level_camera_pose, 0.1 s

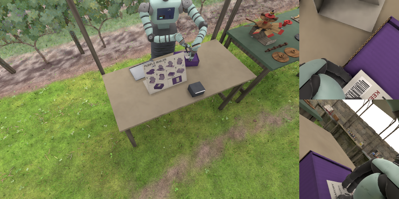R 395 1087 1280, 28 93 -25, 69 -38 -61, 13, tips 12 27 104, 18 53 105, 3 54 105. L 390 1083 1201, -5 70 71, -5 -71 70, 21, tips 13 -23 104, 18 -58 105, 3 -56 105. Base. Camera 1964, -3 85 53, 100 3 0
R599772570528593475569462439013t500500500i500500500m500500500 L597771550495570571495429570021t500500500i500500500m500500500 B500500500

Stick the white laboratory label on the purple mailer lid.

R599773570528593475569463438024t502489502m500501500 L598771550495570571495429570020i500502500m501499500
